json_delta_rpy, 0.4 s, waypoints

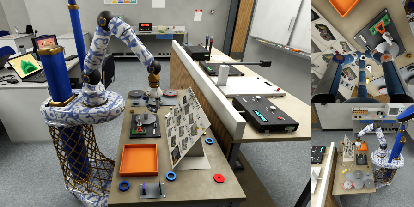R 451 -67 976, 1 0 -100, -52 85 -1, 11, tips 0 -11 146, 13 7 146, -13 7 146. Base. Camera 587 -980 1512, -13 87 -47, 99 14 0

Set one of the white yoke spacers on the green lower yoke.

{"arm": {"position": {"x": -106.9, "y": -19.5, "z": -79.1}, "rotation": {"roll": 0.0, "pitch": 0.5, "yaw": -18.8}, "grip": 0.00, "thumb": {"thumb_x": 0.0, "thumb_y": 6.7, "thumb_z": -3.5}, "index": {"index_x": -9.3, "index_y": -5.4, "index_z": -5.2}, "middle": {"middle_x": 9.2, "middle_y": -5.5, "middle_z": -5.1}}, "base": {"forward": -0.1, "left": 0.2, "turn_left": 0.0}}
